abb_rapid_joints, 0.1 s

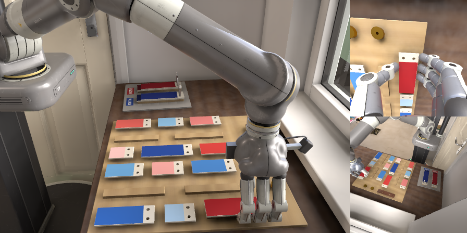R joints 38 60 17 58 -38 75 42, 683 -364 41, 0 -1 -100, 8 -100 1, 47, tips 0 -37 175, 30 33 177, 0 33 178, -30 33 178. Torso joints 652. Camera 549 -877 548, -5 86 -50, 100 4 -2
MoveAbsJ [38.3,60.1,17.0,58.2,-38.2,74.9,42.4], vmax, fine, tool0;
g_MoveTo 46.8;
Set_thumb [0.0,-36.8,175.5];
Set_index [30.3,33.3,177.4];
Set_middle [0.0,33.3,177.6];
Set_ring [-30.3,33.2,177.8];
Set_torso [652.0];

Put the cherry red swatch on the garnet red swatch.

MoveAbsJ [38.7,56.3,18.5,60.5,-39.5,77.1,42.8], vmax, fine, tool0;
g_MoveTo 32.3;
Set_thumb [0.0,-33.0,174.7];
Set_index [30.3,31.6,177.2];
Set_middle [0.0,31.6,177.4];
Set_ring [-30.3,31.1,177.9];
